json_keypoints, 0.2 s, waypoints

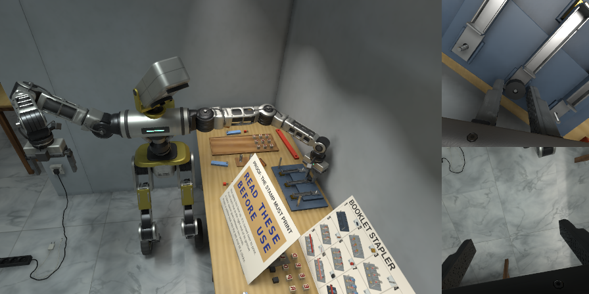R 317 -340 324, 0 0 -100, 0 100 0, 110. L 222 733 60, 0 0 -100, -88 -47 0, 31. Base. Camera 1097 106 1009, -77 14 -63, 16 99 4
{"right": {"points": [317.3, -340.3, 444.2, 317.3, -405.3, 324.2, 317.3, -275.3, 324.3]}, "left": {"points": [221.9, 733.1, 179.5, 199.1, 721.4, 59.5, 244.3, 745.4, 59.5]}, "base": [0.0, 0.0, 0.000]}

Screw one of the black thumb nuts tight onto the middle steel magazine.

{"right": {"points": [317.3, -340.3, 444.1, 317.3, -405.2, 324.0, 317.3, -275.2, 324.1]}, "left": {"points": [222.0, 733.1, 174.5, 204.5, 719.6, 54.5, 239.0, 747.2, 54.5]}}
